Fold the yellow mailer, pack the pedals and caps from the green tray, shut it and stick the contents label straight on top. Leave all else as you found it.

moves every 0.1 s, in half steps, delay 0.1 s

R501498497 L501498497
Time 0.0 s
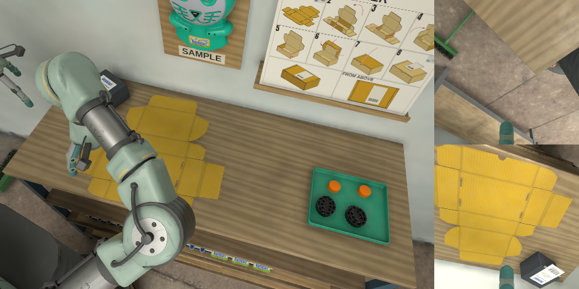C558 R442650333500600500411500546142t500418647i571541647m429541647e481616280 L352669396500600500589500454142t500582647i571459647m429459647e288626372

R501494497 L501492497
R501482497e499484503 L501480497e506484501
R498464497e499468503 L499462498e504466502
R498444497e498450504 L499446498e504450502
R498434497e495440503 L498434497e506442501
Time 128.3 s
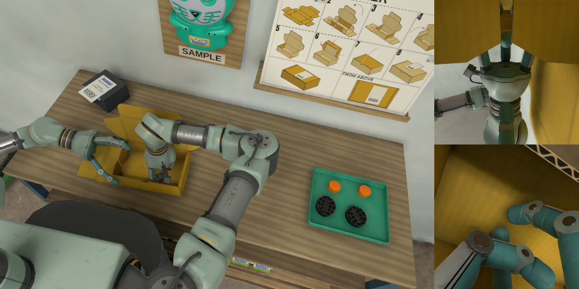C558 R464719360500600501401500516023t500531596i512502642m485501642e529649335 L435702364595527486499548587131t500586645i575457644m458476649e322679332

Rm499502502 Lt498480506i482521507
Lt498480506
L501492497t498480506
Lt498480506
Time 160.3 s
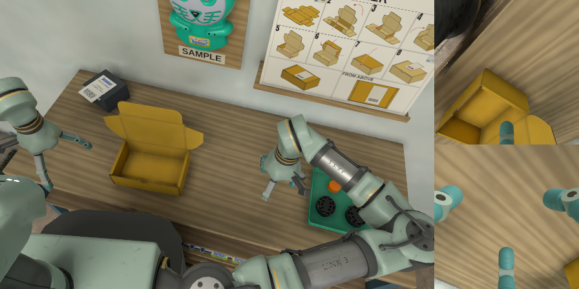C558 R553691337500600500400500503079t500450646i540523646m460523647e590633276 L399679347500600500413500549142t500582647i570459647m429459647e330618330

R627522484t500510499i483490497m517490497
R624530483t500502500i497498500m503498500
R622536484t500515498i487493497m514492497
R616536486t500499500i509505501m492505501
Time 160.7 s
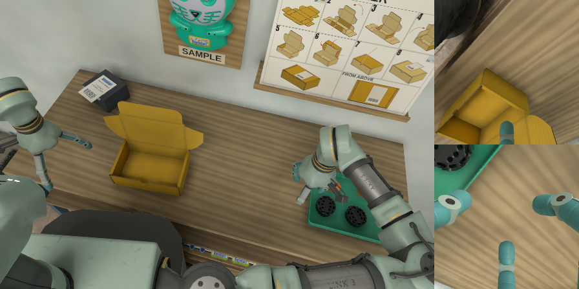C558 R573695335500600500400500503059t500457646i530517645m470517646e592635267 L398679347500600500413500549142t500582647i570459647m429459647e330618330

R605532486t500498501i508505501
R569520490t500494501
R533508493
Rm498501500
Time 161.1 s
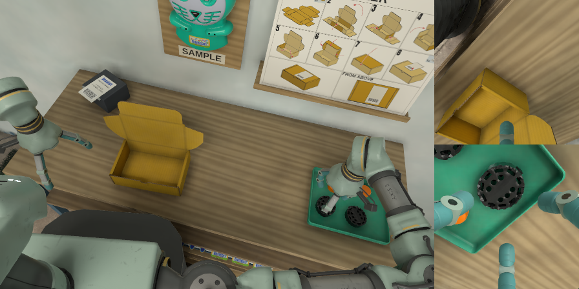C558 R592701333500600500400500503069t500457647i537521646m464521646e592636263 L399679347500600500413500549142t500582647i570459647m429459647e330618330

hold
R496496498500500500500
hold
hold
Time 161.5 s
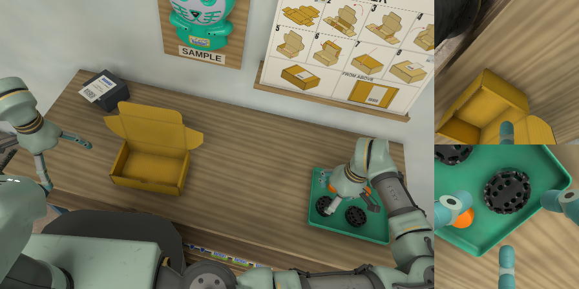C558 R592702333500600500400500503072t500456646i538522647m462522646e592636262 L398679347500600500413500549142t500582647i570459647m429459647e330618330

hold
hold
L496498498
R497494499 L494498499
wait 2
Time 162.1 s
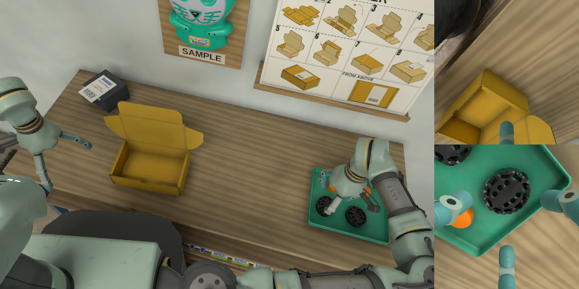C558 R592702333500600500400500503072t500456646i538522647m462522646e592636262 L398679347500600500413500549142t500582647i570459647m429459647e330618330

hold
R501532494
R505566492
R504586491
R502572496
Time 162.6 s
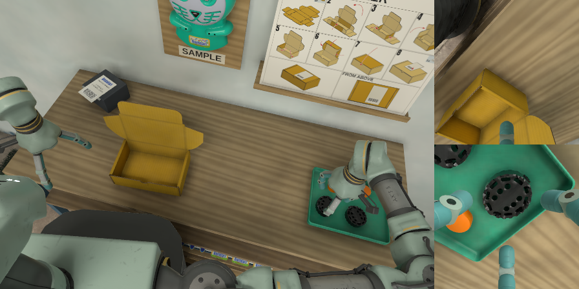C558 R593706332500600500400500503072t500456646i538522647m462522646e592636263 L398679347500600500413500549142t500582647i570459647m429459647e330618330

R499546498
R497522499
hold
hold
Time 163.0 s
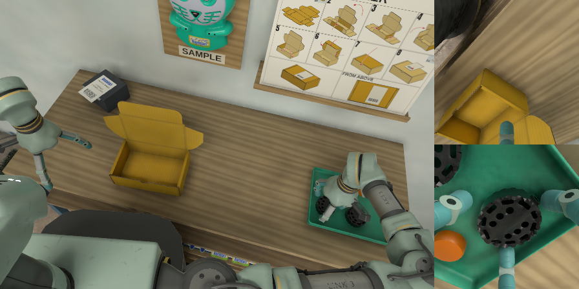C558 R593717332500600500400500503072t500456646i538522647m462522646e592638264 L398679347500600500413500549142t500582647i570459647m429459647e330618330

hold
hold
Rt500505500i496497500m504497500
hold
Rt500505500i496498500
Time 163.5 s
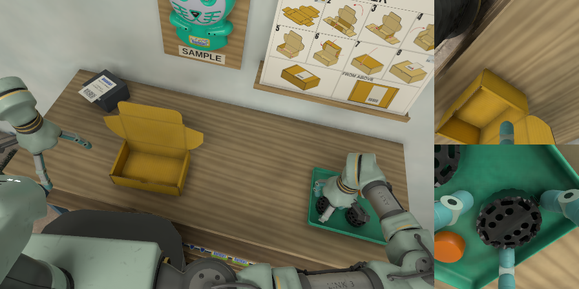C558 R593717332500600500400500503068t500458647i537521647m463521646e592638264 L398679347500600500413500549142t500582647i570459647m429459647e330618330

Rt500505500i496498500m504498500
Rt500505500i496498500m504498500
Rt500505500i496498500m504498500
Rt500505500i496498500m504498500
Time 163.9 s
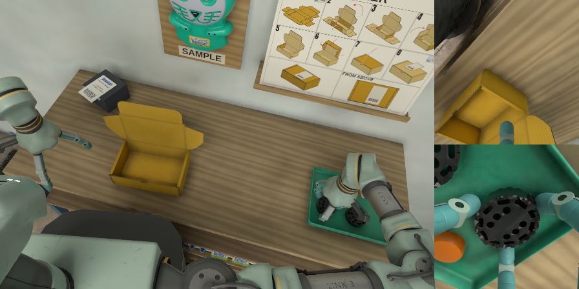C558 R593717332500600500400500503057t500465647i532519647m468518647e592638264 L398679347500600500413500549142t500582647i570459647m429459647e330618330

Rt500502499i497498499m503498499
Rt500506498i492495497m508495497
Rt500509497i487492496m513493496
R498482497t500510497
R498454497
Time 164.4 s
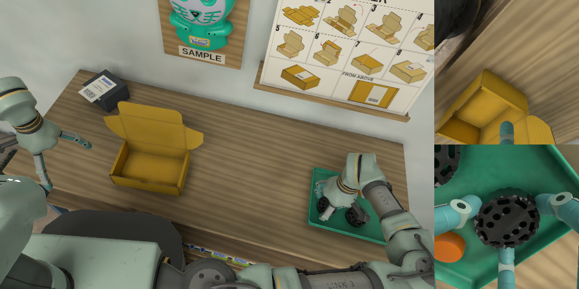C558 R593717332500600500400500503054t500466646i531518646m469517646e592638264 L398679347500600500413500549142t500582647i570459647m429459647e330618330

R484422501500498500500
R457402506502496499500
R424402510502494499500
R401416512502492499500
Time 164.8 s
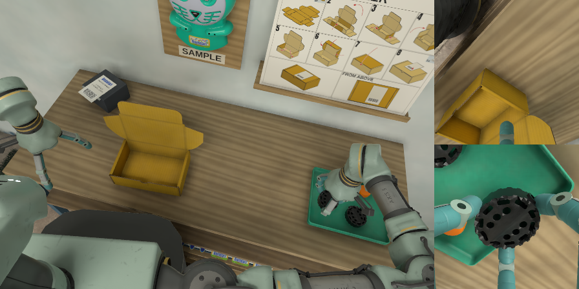C558 R587702333500600501400500501054t500466646i531518646m469518646e592636262 L398679347500600500413500549142t500582647i570459647m429459647e330618330

R386432515502490499500
R380444516502488499500
R374456518502488499500
R371472517503488501500
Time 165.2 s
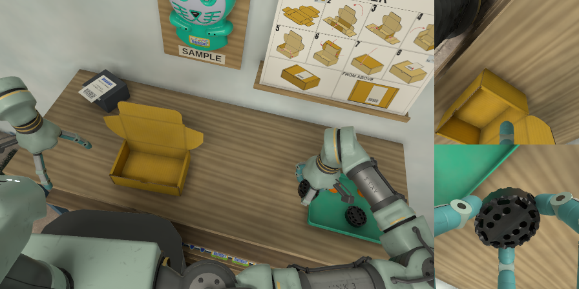C558 R567692336501600502400502494054t500466646i531518646m469518646e591635269 L398679347500600500413500549142t500582647i570459647m429459647e330618330

R369488517503488501500e486490580 Le501502502
R367496518503488501500
R366498516503490501500
R366500516503490501500
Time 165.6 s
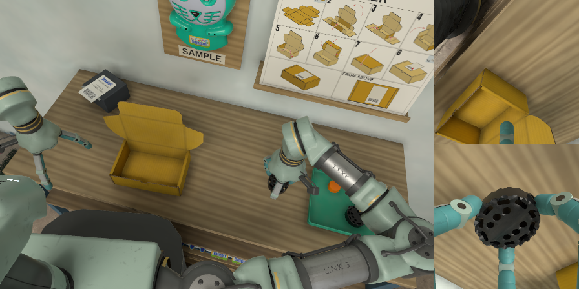C558 R544691339502600504401502487054t500466646i531518646m469518646e589633283 L398679347500600500413500549142t500582647i570459647m429459647e330618330

R367500518503490501500
R367500518502488499500 L498498497
R367500518504488500500
R367500518504488500500
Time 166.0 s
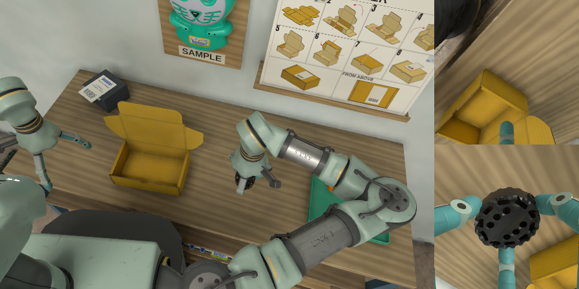C558 R524691342502600505402503482054t500466646i531518646m469518646e583634298 L398679347500600500413500549142t500582647i570459647m429459647e330618330

R367500518503490501500e415500620
R367498518503490501500
R367498518503490501500
R369500517504490500500
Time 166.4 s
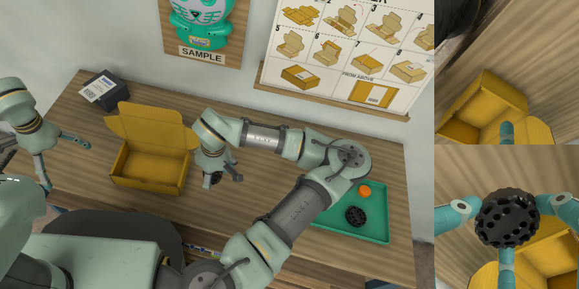C558 R500692346502600507403504476054t500466646i531518646m469518646e569634320 L398679347500600500413500549142t500582647i570459647m429459647e330618330

R369502521503490501500
R373504528502490499500
R378508539502492499500i487494496
R383512550503494501500
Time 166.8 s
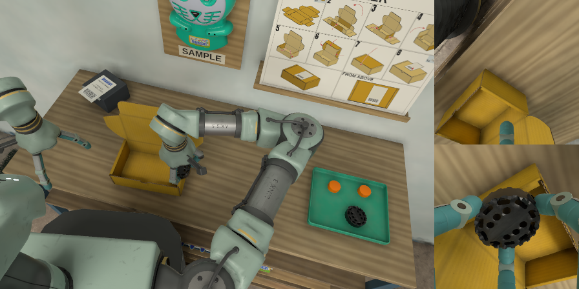C558 R477692350502600509405505470054t500466646i531518646m469518646e549635337 L398679347500600500413500549142t500582647i570459647m429459647e330618330

R385516558503494501500
R389516563
R401514557503496501500
R422510545
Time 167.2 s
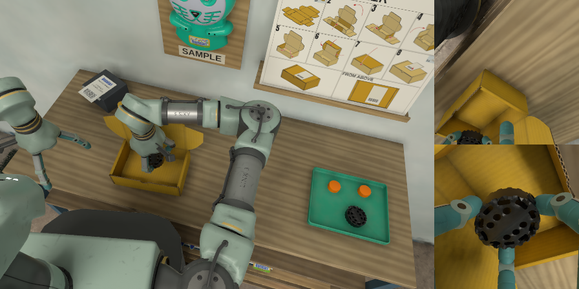C558 R457695361503600509406505467054t500466646i531518646m469518646e528636346 L398679347500600500413500549142t500582647i570459647m429459647e330618330

R453506527503498501500
R479502511
hold
hold
